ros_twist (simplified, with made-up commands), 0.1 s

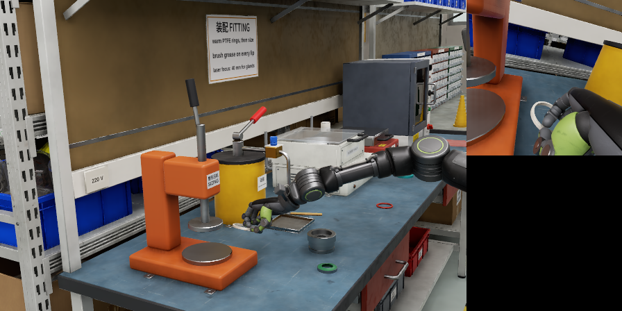R 710 -11 923, 27 44 -86, 93 -34 12, 0, tips 19 40 96, 22 57 95, 6 50 65, -12 47 59, -25 45 54. Camera -90 1096 1426, 59 -78 -21, -80 -60 -4

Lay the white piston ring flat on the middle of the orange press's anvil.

twist: {linear: {x: -0.056, y: 0.211, z: 0.018}, angular: {x: -0.09, y: 0.49, z: -0.35}}
gripper: {position: 0.000}
thumb: {thumb_x: -0.002, thumb_y: 0.005, thumb_z: 0.012}
index: {index_x: 0.000, index_y: 0.000, index_z: 0.000}
middle: {middle_x: 0.000, middle_y: 0.000, middle_z: 0.000}
ring: {ring_x: 0.000, ring_y: 0.000, ring_z: 0.000}
little: {little_x: 0.000, little_y: 0.000, little_z: 0.000}
